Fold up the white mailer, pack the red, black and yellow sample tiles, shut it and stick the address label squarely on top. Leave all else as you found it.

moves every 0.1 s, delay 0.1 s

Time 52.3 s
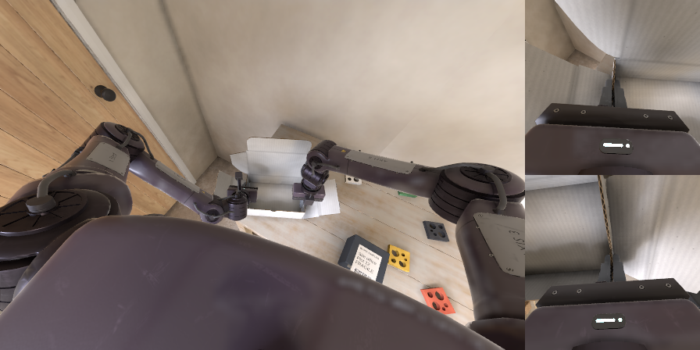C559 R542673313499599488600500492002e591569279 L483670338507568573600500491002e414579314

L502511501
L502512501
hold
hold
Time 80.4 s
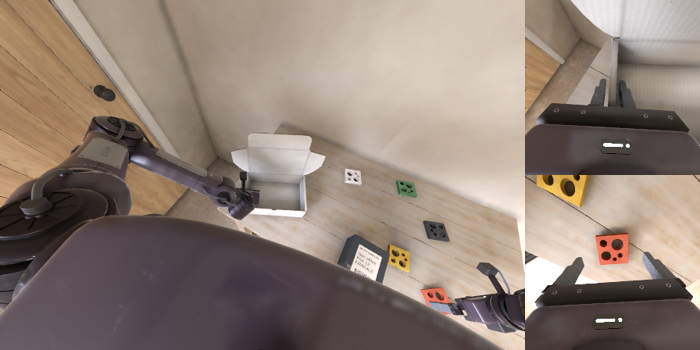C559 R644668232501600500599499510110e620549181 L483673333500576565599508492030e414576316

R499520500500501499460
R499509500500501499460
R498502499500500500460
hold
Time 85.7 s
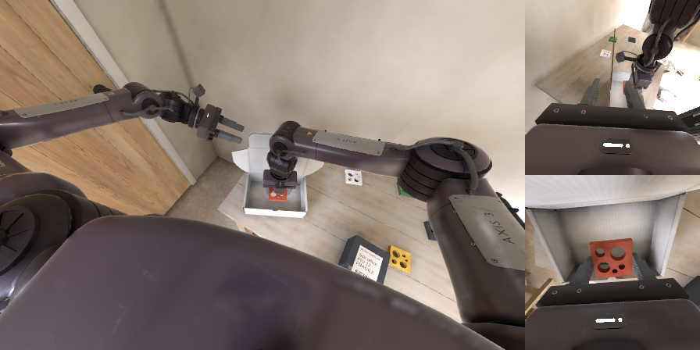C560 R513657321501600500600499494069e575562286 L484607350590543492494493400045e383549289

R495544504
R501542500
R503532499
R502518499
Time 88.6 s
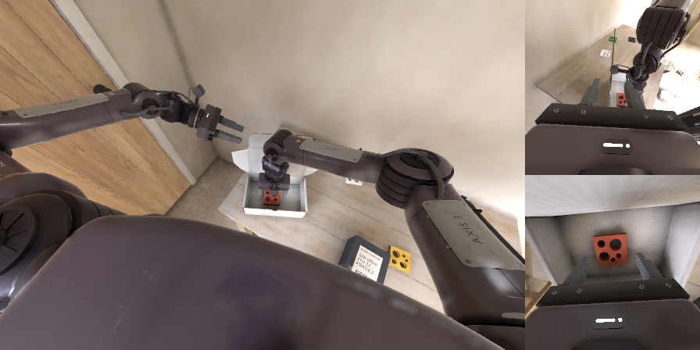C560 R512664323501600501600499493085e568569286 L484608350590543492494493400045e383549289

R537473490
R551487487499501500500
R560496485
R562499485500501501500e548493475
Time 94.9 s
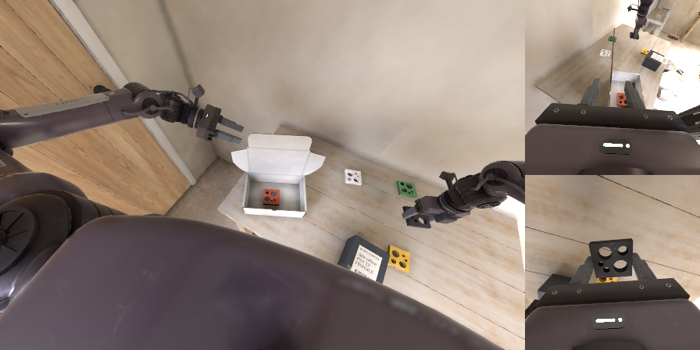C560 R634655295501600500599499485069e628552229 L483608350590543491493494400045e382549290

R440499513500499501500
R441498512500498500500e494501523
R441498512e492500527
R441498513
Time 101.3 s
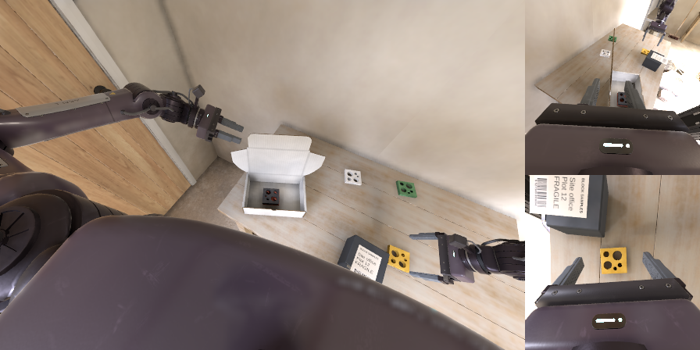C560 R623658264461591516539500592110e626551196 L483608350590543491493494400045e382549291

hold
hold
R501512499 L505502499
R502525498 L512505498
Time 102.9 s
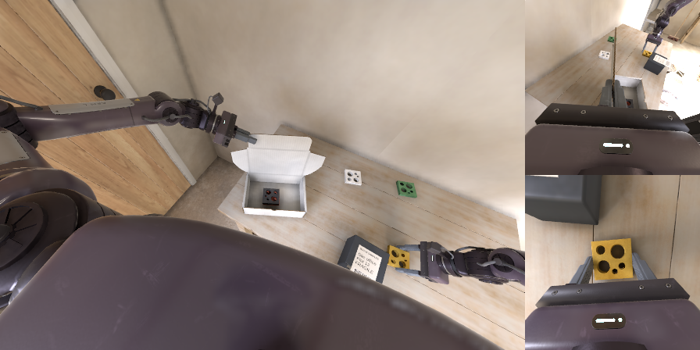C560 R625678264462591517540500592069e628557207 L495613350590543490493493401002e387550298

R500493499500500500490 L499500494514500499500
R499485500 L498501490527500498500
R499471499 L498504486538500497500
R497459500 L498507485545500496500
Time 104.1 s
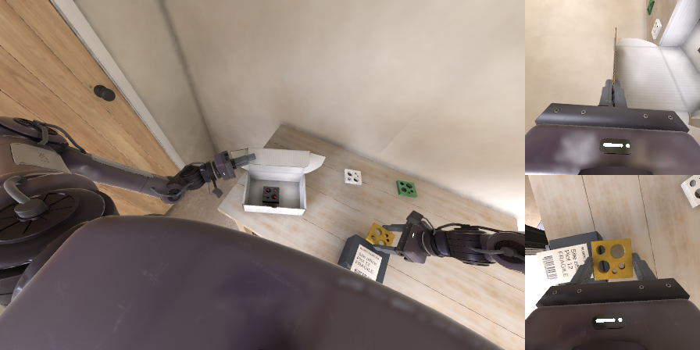C559 R596654279469591527566500576069e627551196 L494623339594492535502599517002e390562299

R447498526500516500500e506505538 L500509499527500499540e515529503
R447498528500516500500e505508547 L500504499510500500540
R446499527500516500500e501512555 L500501500502500501540
R446498527501517500500e495515560 L498500499498500501540
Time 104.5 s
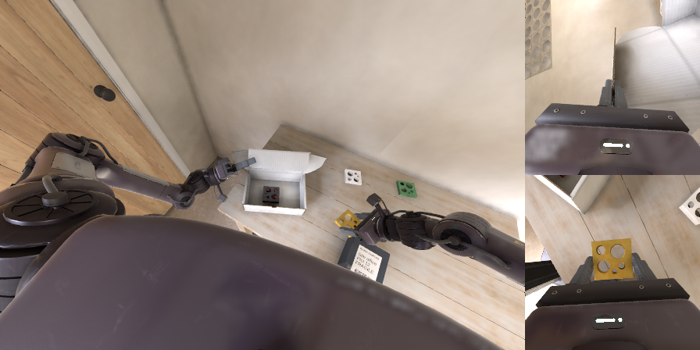C559 R573654292476591534582500558069e629554212 L494627339593479530504587549011e397575302

R446498528501517500500e488517566 L488496495484500501527
R447498527500516501500e479517569 L475491491469499502500
R446498526500516501500e470518570 L465484489461500503500
R446497526501516500500e460519568 L463481489458500504540
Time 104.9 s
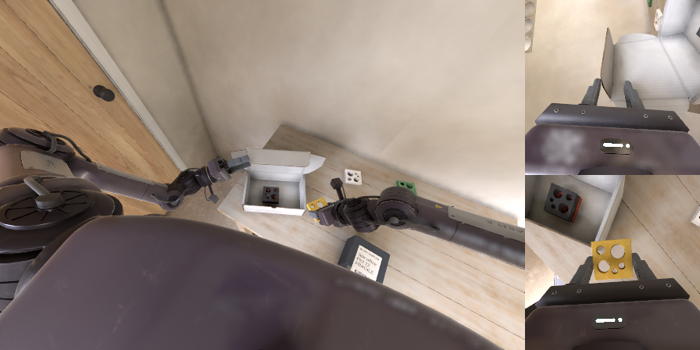C560 R549654304485591539594500535069e624561240 L487624336593492535501598518045e389567297

R446497526501517500500e451520564 L473485494470497504540
R447498526500517500500e443520558 L485493502486494506531
R448500527500516500500e438519549 L488499512491489511500
R450502526500515500500e437517538 L484500518489484515500
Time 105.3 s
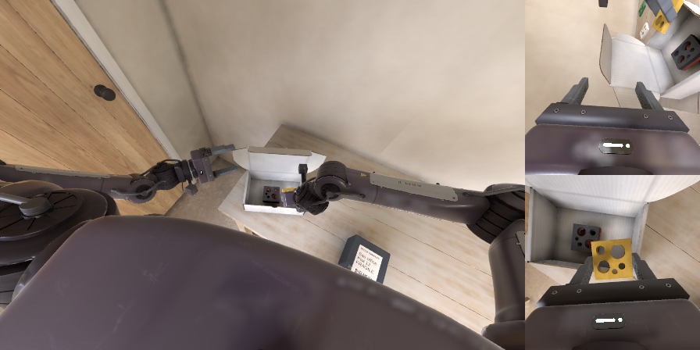C560 R526653317496591542599499511069e604570269 L477620337590514541494598480090e378550278

R459512518500512501500e447515524 L480499519487482517500
R471523512501509501500 L479500518486481518500
R485531506501505500500 L483501520485480519500
R496534501 L489502523485480519500
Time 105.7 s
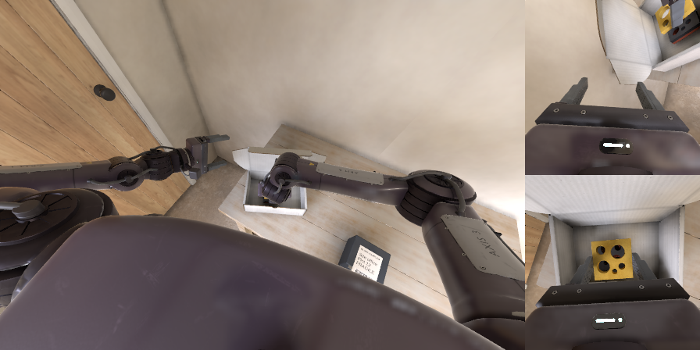C560 R511661325504591542600499494069e581577280 L468620345568545557478587457090e376544265

R502526499 L494505527486480519500
R502514499 L498506529486481519500
R501506499 L501509529488483516500
R501503498500500500500 L504513527491485513500
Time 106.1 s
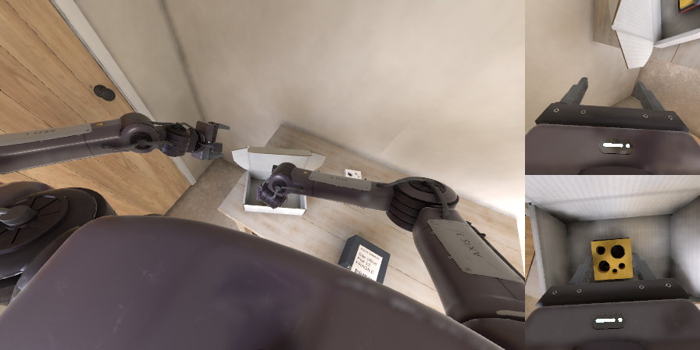C560 R510670325503591542600499493069e578582279 L466622358534572560473569433090e377548277

L506515520494491509500
L506513512497496504500
L503508505
L501503500
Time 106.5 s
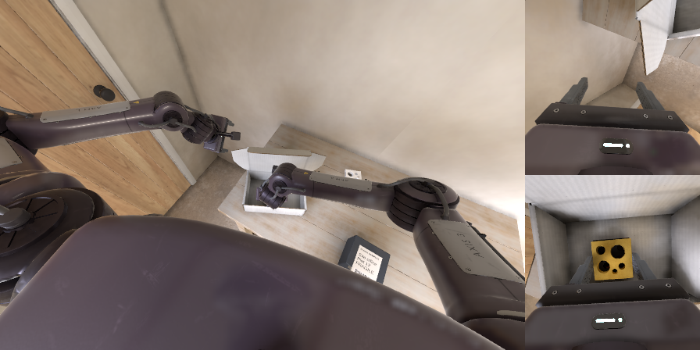C560 R509670325503591542600500493069e578582278 L468628366520580557475561425090e386553295

L501500498500500501500
L501500498
hold
R501503498500500499516
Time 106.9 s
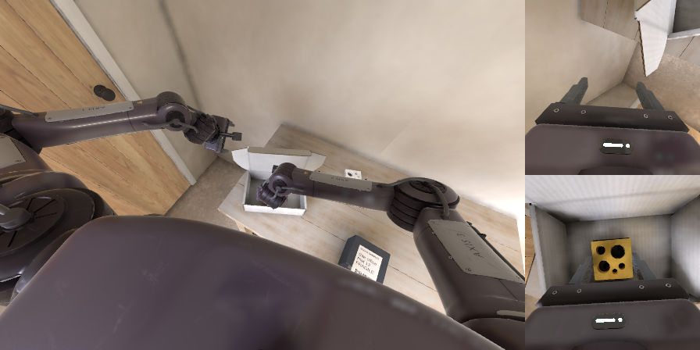C560 R510670325503591542600500493069e578582279 L468629366519580557474560425090e387553296

hold
R501502498
hold
hold
hold
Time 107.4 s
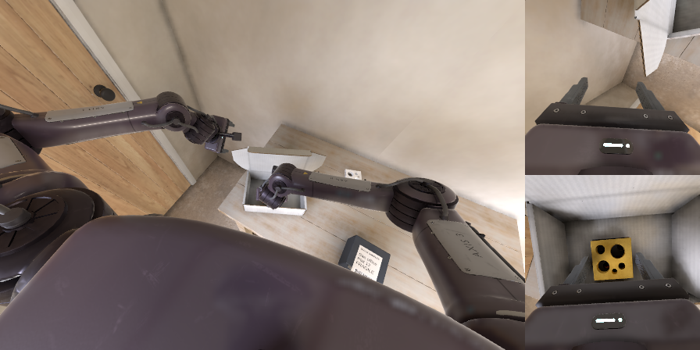C560 R510671325504591542600499493085e578582278 L468629366519580557474560424090e387553296

hold
hold
hold
R500492499
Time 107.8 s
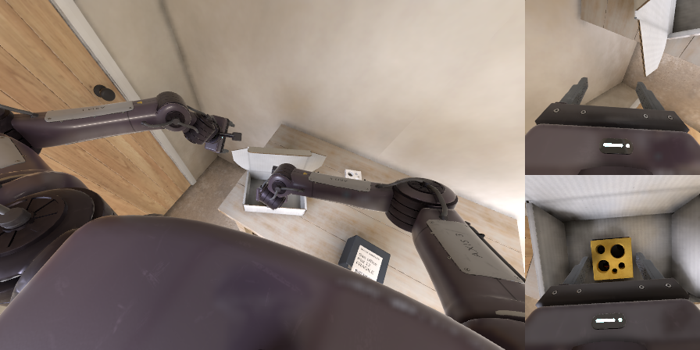C560 R510671325504591542600499493085e578582278 L468629366519580557474560425090e387553296

R501481498e503492503
R505468496501497499500e508486504
R511458494501492497505e513480504
R525457493502484492500
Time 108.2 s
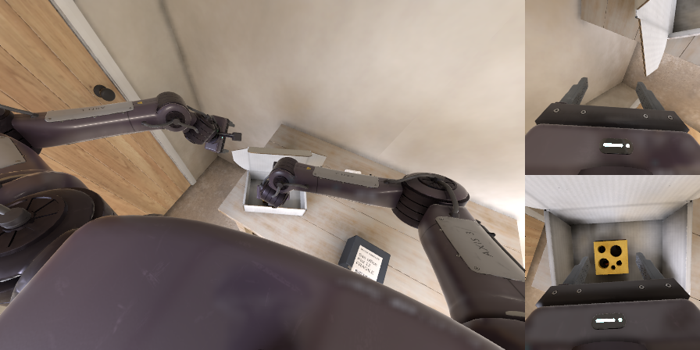C560 R511661324503590543600498497085e580579279 L468629366519580557474560425090e387553296

R538462493503475487500
R548466492504469484500
R553469491505465482500e550461476
R554471492505464481500e551460467
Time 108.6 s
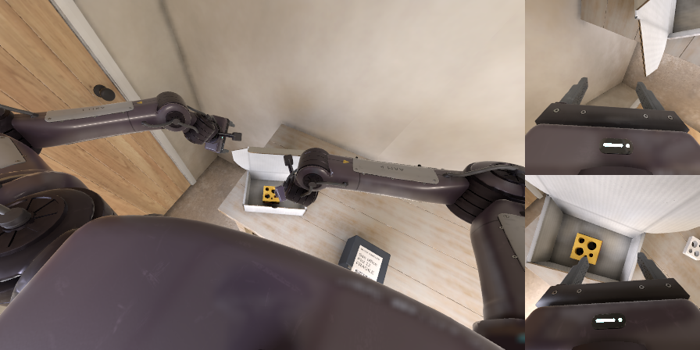C560 R528644321503587549591477535090e595566276 L468629366519580557474560425090e387553296

R552471495505464481500e550463457
R546473506505465482500e541469454
R540476520505467483500e529476460
R533479535504470484500e514480475
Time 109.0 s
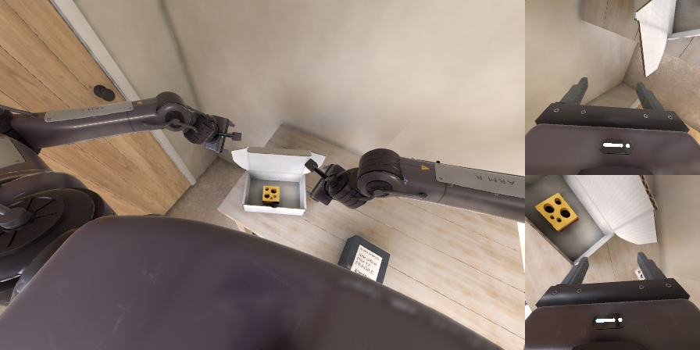C560 R550632322498583556551452572090e616549259 L468629366519580557474560425090e387553296

R528481547504471485500
R525483552504472486500
R523485552504474486500
R515495546503479489500e488494519
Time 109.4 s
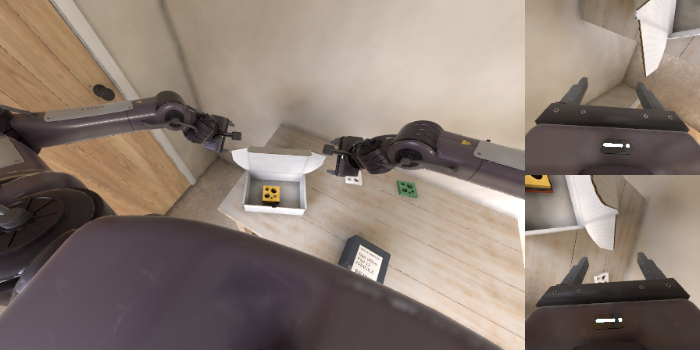C560 R562624343491581558505442581090e620542252 L468628366519580557474560424090e387553296

R505506539502484492500e484498524
R498513527502491495500
R494516515501497498500
R495510506
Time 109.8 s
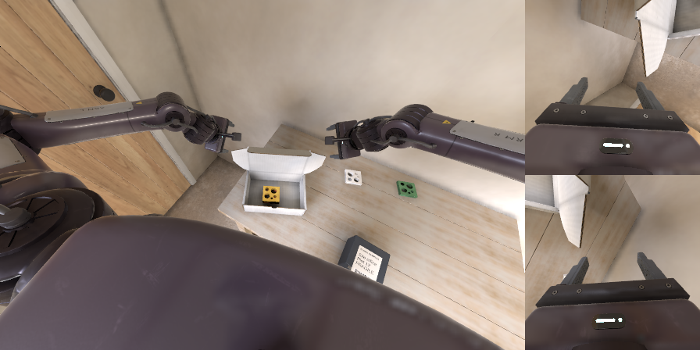C560 R564627359488580558482440578090e614542260 L468629366519580557474560425090e387553296

R498503500
hold
hold
hold
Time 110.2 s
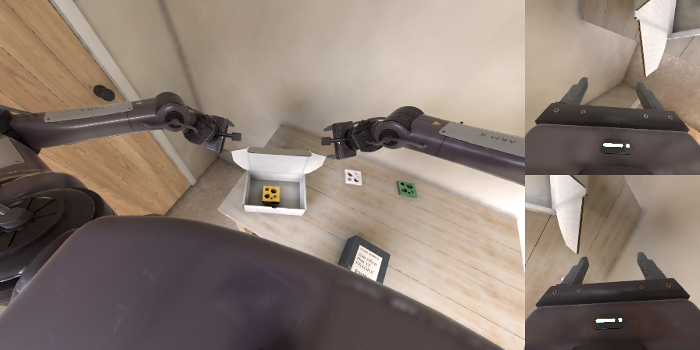C560 R563629360488580559482440578090e612543263 L468629366519580557474560425090e387553296

R500500499
hold
R501500498
hold
hold
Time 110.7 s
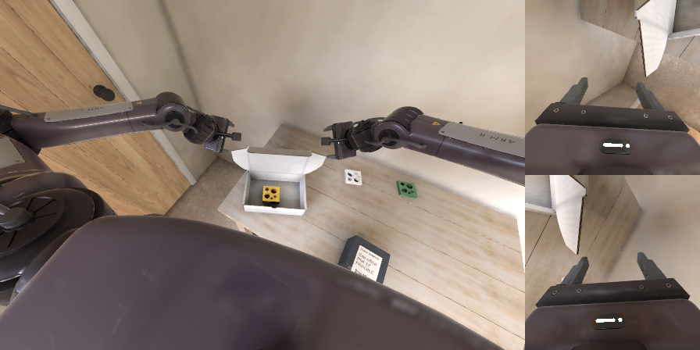C560 R563629360488580559482440578090e613543263 L468629366519580557474560425090e387553296

R501499499
R501499499 L500499499
R499499498 L503499499
R495497497501500500500 L510499499
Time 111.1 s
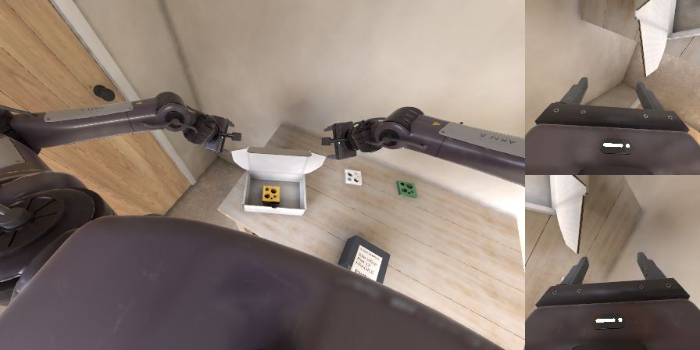C560 R563629360488580559483440578090e613543263 L468629366519580557474560425090e387553296

R492496495 L515498497500501500500
R491497491 L513498492
R492499488 L508498488
R495498486500501500500 L505498486
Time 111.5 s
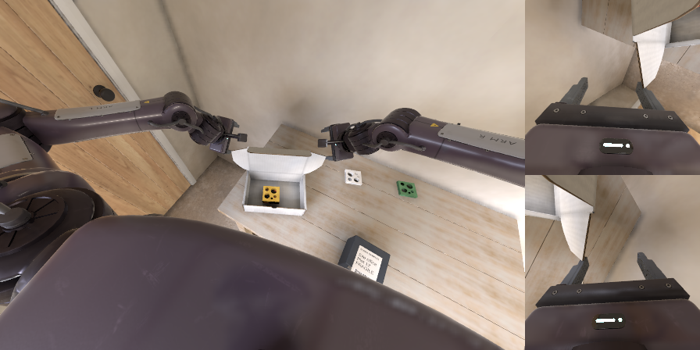C560 R559629357488580559482440578090e612543262 L472628364519580557474560425090e389554299

R494497484500502500500 L507497484
R490496483500503501500 L510497482
R483496483 L516496481
R477495487501502502500e495497507 L521495484e512499516
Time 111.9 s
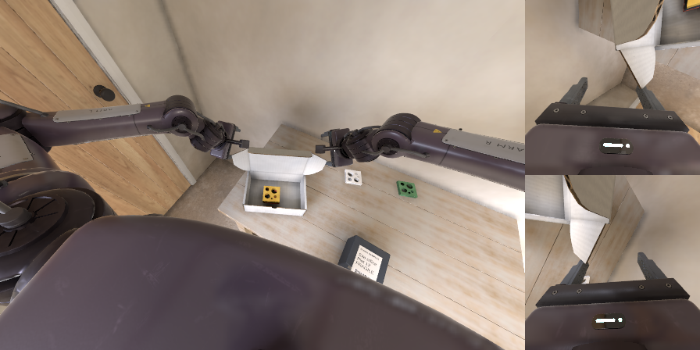C560 R557628351490580559484440578091e614543260 L475628358519580557472560425090e389554299

R479496490 L520496487e515502517
R478498490 L520498487e517505517
R479500491 L520500487e516505518
R481501495 L519500492e518504517
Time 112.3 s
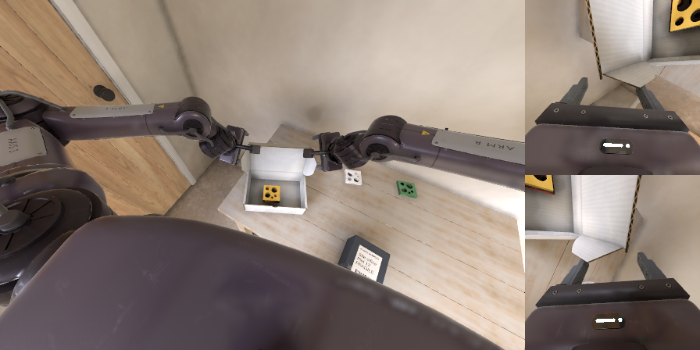C560 R548627346491580560486439578090e612542263 L483627352519580557473560425090e394555305

R483500497501495501500 L517500494501505499500e509501507
R484499496503482502500 L515500493502518498500e486496488
R486499494505470502500 L513499491504529497500
R489497490508466505500 L511497488507534494500
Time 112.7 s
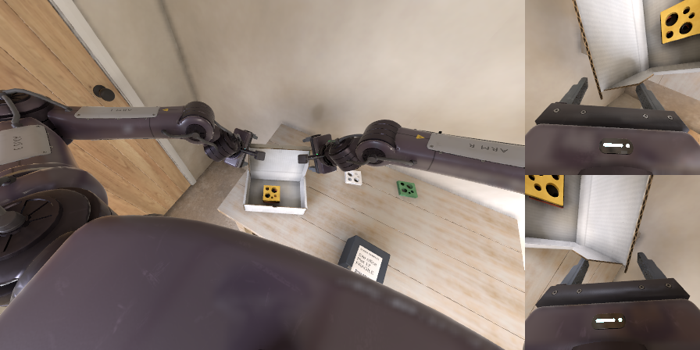C560 R541627345479578559473437573090e611542264 L490627349531579554461562432090e395555306

R491496488511466508500 L508496486510534490500
R493495486512465510500e514510479 L506494486511536487500
R493496486510461512500e507507491 L506494486509540486500
R495500488504460514500e496508509 L504498488502540486500
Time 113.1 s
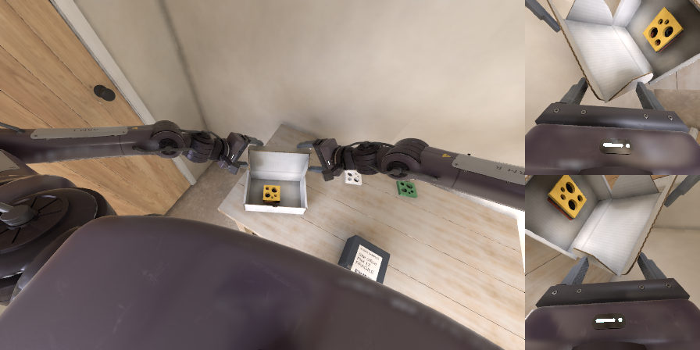C559 R537626340441565548449424540090e619545254 L493626344567565537443576468090e383553290

R498511494486470513500e480508531 L502509494484529489500
R499518494477481509500 L500517495476519494500
R498516484493485504500 L500516485493516496500
R498514471513485502500 L499513471513515496500
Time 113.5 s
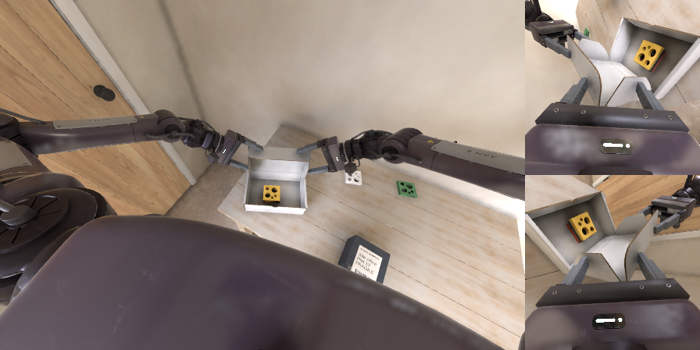C560 R536630337418556509449420531091e613549261 L493630340583556495445580477090e386554294

R497515463521485500500 L499514463521515497500
R497518465522485498500e505504493 L499518465522516498500
R497522472522484496500e504511495 L499521472522516500500
R497524477521485495500e503511496 L500524477522515502500
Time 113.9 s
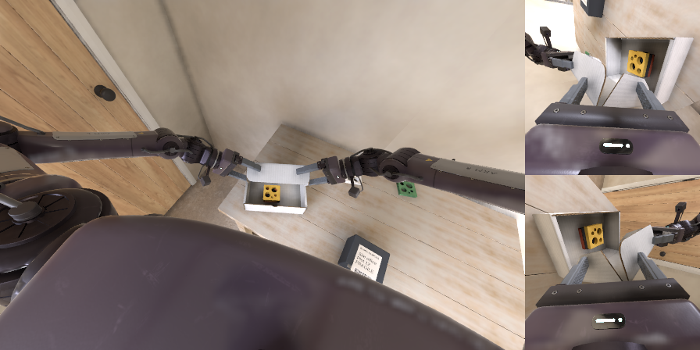C559 R536637324416554507446416492091e616550260 L492637328584554492448584516090e384555293

R497525480520487494500e502509496 L500525480522513503500
R497522484517490493500e502511496 L501522484518510504500
R497512490509495496500e501509498 L501512490510506503500
hold
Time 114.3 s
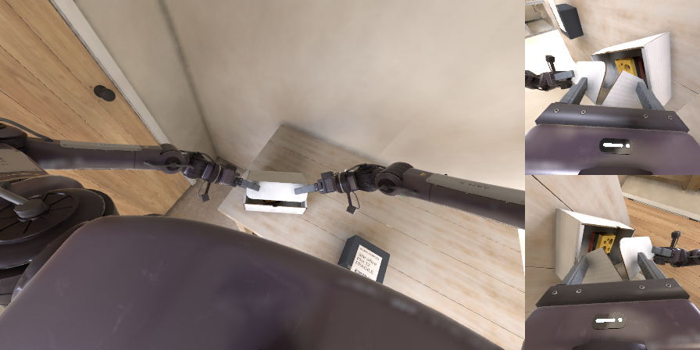C560 R535647317419559508443428461091e617555256 L491646320581559494451573547090e384556292

R498500499500500499500
hold
hold
R499499498
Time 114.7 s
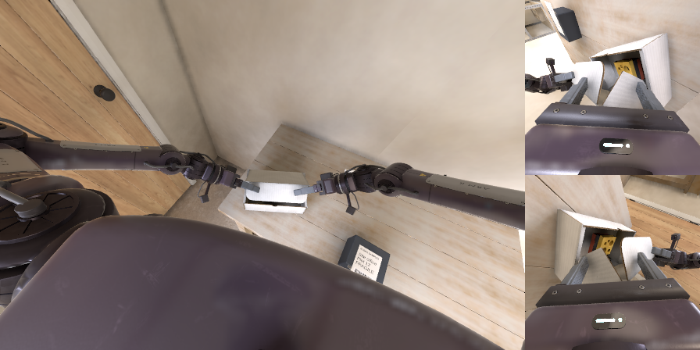C560 R535647317420559508443428460091e617555256 L491646320580559494451572549090e384556292

R500499499499502496500 L500498500
R505496500499507486500 L492492503
R508494503502509478500 L486485511499499502500
R506492508512504479500e503486499 L489480523498495507500
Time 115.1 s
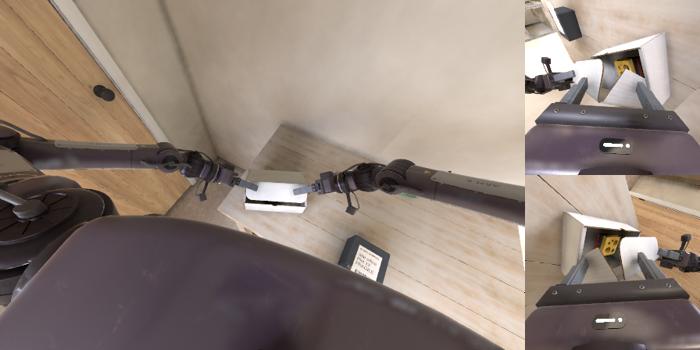C560 R536646317429569512432437464091e618552255 L488644321580560494450572548090e383556291

R503490511520496483500e503494496 L498483536495492513500
R503488513523493485500e501493497 L509494547492488521500
R502487513523492489500e501491498 L519506552491486525500e540505554
R499490512520485495500e500495499 L529515546492486524500e554504559
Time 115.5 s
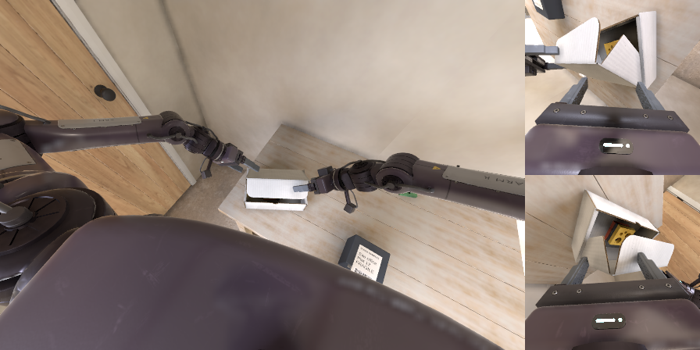C559 R538641322447578532422469445090e619546254 L489640339564576498428561533090e387554297

R495493510514476500500e499505503 L536521538494487521500
R489499507504466505500e487510520 L539524533494489519500
R486504504494460508500e471505542 L537528527495490517500
R486505502487461508500e455502555 L531538517497493511500
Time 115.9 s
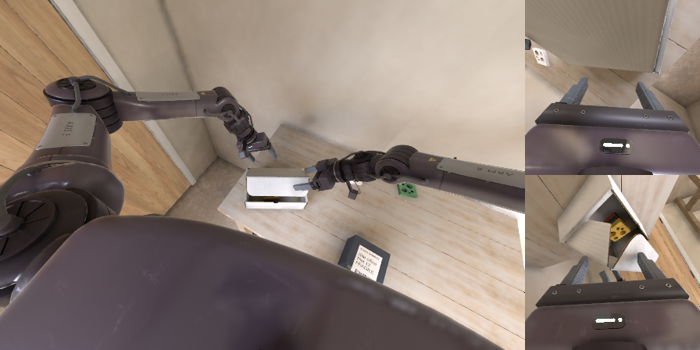C560 R534639326433572517453477415091e617547257 L504649356538592498408538513090e413557320

R487505498484470507500 L522545505499497506500
R489505492485485504500 L512540491500499502500
R493504485490496500500 L506529481
R495500480502501496500 L501514479
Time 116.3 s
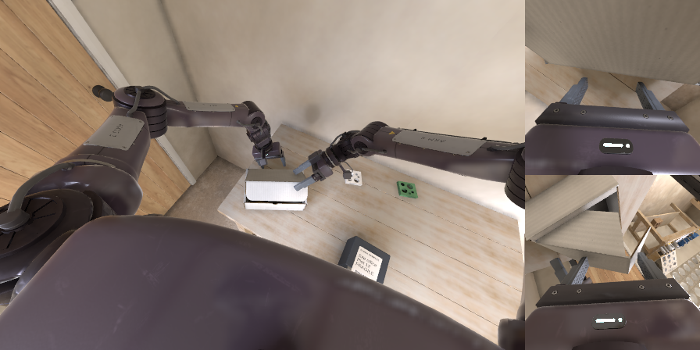C560 R530642324427565477489456411091e600548273 L513667356530595497405531507090e434565324

R497496480512502493500 L500504482
R498496483518501491500 L500500490
R499500489518500491500
R499504497514500494500e508499492
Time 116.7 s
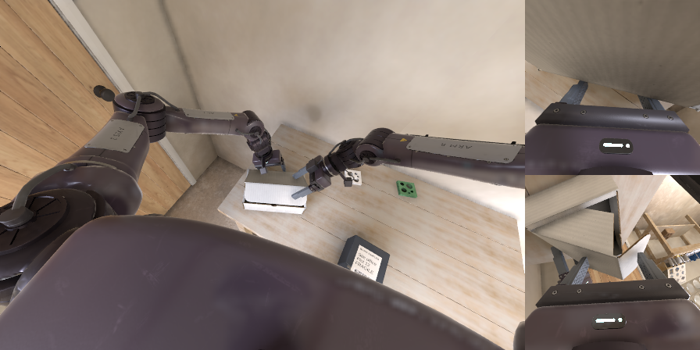C560 R528641318435575492484475404090e606543270 L513669351531595498405531508090e432567325

R500508503511499497500e504508496
R500511506508499498500e500510501
R501511507507500498500
R500511508506500499500
